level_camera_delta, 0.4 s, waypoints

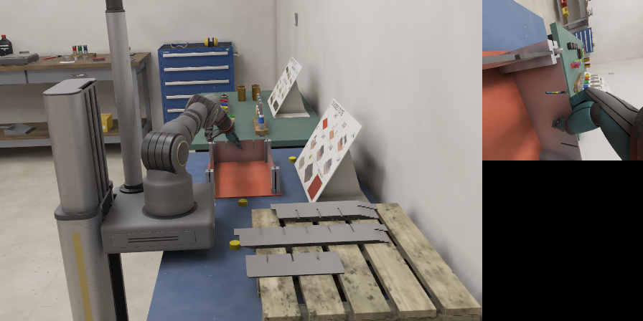R -27 587 1915, 52 85 9, -9 -5 99, 0, tips 13 34 105, 19 45 105, 6 44 106. Base. Camera 1444, -1 32 95, 100 3 0

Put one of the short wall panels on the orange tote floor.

R500507500500500500500t500499500i500501500m500501500 B500500500
